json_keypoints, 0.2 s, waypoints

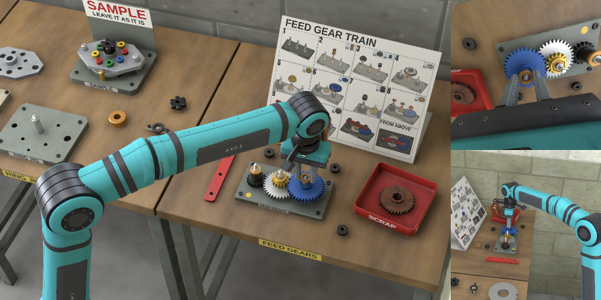R 559 -475 92, 0 0 -100, -1 100 0, 27. Camera -524 -809 1565, 57 29 -77, 36 -93 -8
{"arm": {"points": [559.4, -475.8, 211.6, 559.6, -498.8, 91.5, 559.2, -452.0, 91.7]}}

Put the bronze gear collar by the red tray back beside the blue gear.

{"arm": {"points": [559.0, -475.6, 206.3, 559.4, -494.8, 86.3, 558.9, -455.9, 86.4]}}
